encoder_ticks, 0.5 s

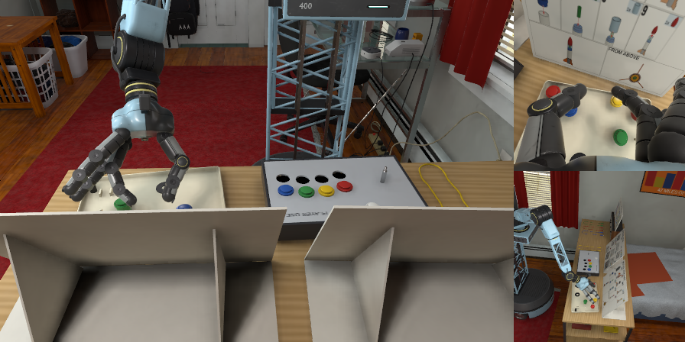R joints 43 56 6 99 -77 -34 114, 796 -368 101, 74 17 -65, 31 -95 10, 44, tips 0 -35 176, 30 124 157, 0 32 179, -30 125 157. Torso joints 585. Camera 1319 -152 537, -81 -3 -59, -4 100 0
2532,2682,2116,3174,1170,1664,3343,44,0,-35,176,30,124,157,0,32,179,-30,125,157,585

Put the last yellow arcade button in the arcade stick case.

2531,2774,2059,3006,961,1566,3496,43,0,-34,176,30,124,158,0,32,179,-30,125,157,584
